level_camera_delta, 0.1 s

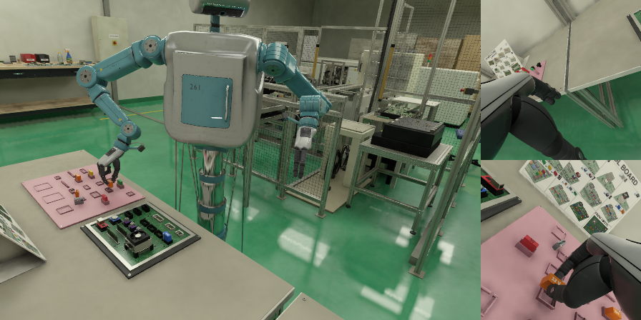R -499 567 1081, -4 100 -4, -70 -5 -71, 1, tips 15 35 124, 16 58 125, 7 44 64. L 221 392 924, 0 100 0, 20 0 98, 96, tips 15 12 123, 21 -106 124, 4 -106 125. Base. Camera 622, 2 38 93, 100 -6 0

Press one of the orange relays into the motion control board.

R537492463500500500499t501510496i502490497m500501499 L500500500 B500500500
